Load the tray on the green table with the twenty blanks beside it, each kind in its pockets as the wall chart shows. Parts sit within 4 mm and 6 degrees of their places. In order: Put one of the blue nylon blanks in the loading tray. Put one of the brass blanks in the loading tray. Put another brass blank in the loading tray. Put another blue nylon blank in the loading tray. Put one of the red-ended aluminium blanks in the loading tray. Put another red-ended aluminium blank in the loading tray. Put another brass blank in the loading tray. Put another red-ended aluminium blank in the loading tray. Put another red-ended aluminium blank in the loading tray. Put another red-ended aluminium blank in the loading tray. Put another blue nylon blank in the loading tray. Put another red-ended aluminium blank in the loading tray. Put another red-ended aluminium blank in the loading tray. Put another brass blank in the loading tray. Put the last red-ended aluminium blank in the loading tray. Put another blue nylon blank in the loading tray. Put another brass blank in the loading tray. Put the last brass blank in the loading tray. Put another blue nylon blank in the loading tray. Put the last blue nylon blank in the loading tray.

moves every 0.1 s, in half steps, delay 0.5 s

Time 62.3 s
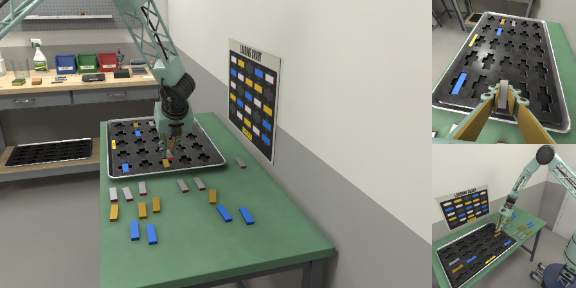C523 R449645575481583553595501532020e415477491

R490500616
R491500618
R491500618
R491500618506504499500
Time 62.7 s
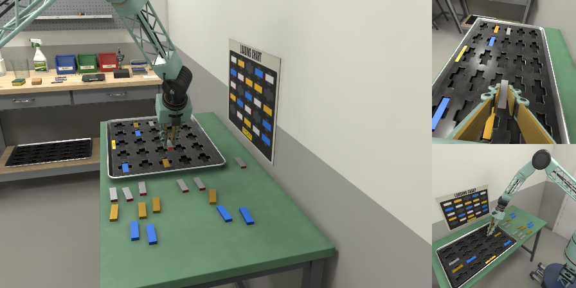C523 R447645596482583553595501531020e411482501

R490500616
R491500618
R491502618505504497500
R492512606
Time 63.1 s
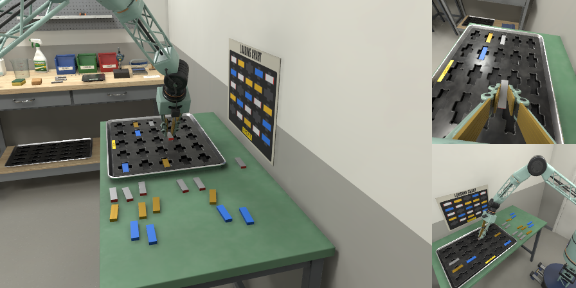C523 R445645620482583552595501530020e406491513

R493524586
R495532558
R499528530
R500520509
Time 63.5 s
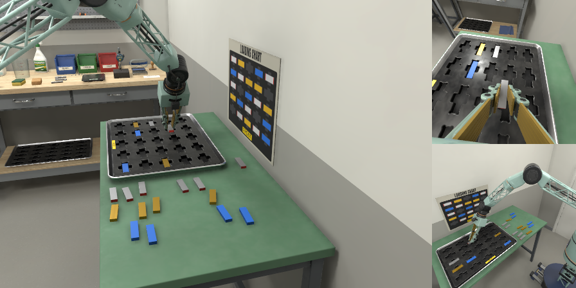C523 R442645648483583552596502529020e401506527

hold
hold
hold
hold
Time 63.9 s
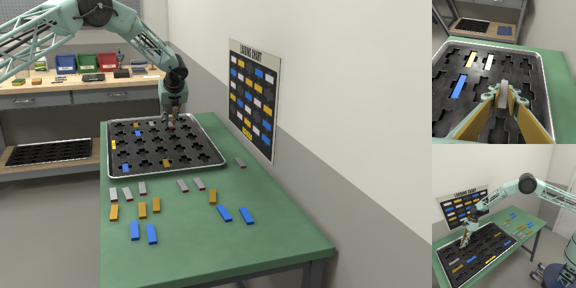C523 R441650663484583553596501528020e400517535

R501508502
R501516502
R500528500
R499530498502502499500
